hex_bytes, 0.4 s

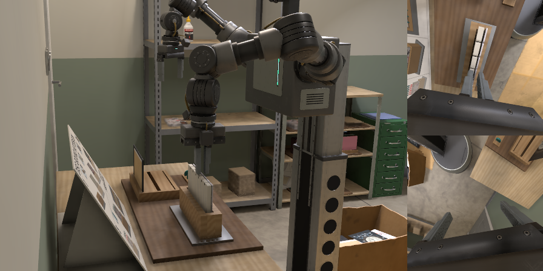R -122 242 1920, 0 100 0, -54 0 -84, 110. L 2 409 1284, 0 100 0, 96 0 27, 11. Base. Camera 578, 0 24 97, 100 -1 0

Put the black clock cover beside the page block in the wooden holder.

8008008008008008000008077F379D800800800DBC800800800
